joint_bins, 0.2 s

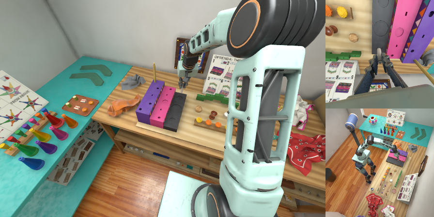R joints -16 35 8 92 -8 38 7, 598 219 222, 25 9 -96, -34 94 0, 15. Torso joints 442. Base. Camera -8 157 751, 59 19 -79, 30 -95 0

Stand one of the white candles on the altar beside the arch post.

117 138 132 107 125 139 128 0 128 128 128 128
